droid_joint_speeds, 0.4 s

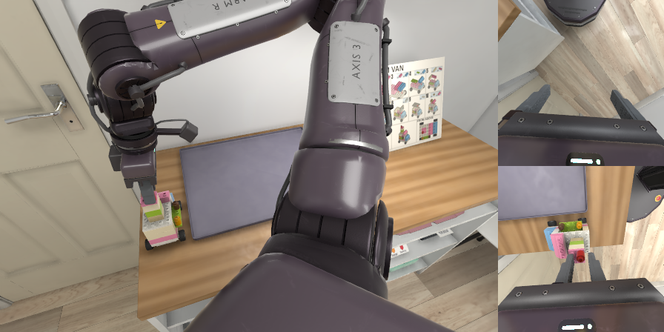R joints -17 130 30 125 -64 33 108, 411 -254 186, 9 8 -99, -70 71 0, 25. L joints 121 21 -115 93 -76 28 159, 504 89 140, 0 0 -100, 0 100 0, 110. Torso joints 629. Base. Head -63 43. Camera 93 -75 545, 33 -65 -69, -89 -45 0

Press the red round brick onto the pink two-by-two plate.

[-0.10, 0.34, 0.08, -0.21, -0.12, 0.28, -0.05, 0.77, 0.00, -0.01, 0.00, -0.01, 0.00, 0.00, 0.00, 0.00, 0.000, 0.000, 0.000, 0.000, 0.00, 0.00]
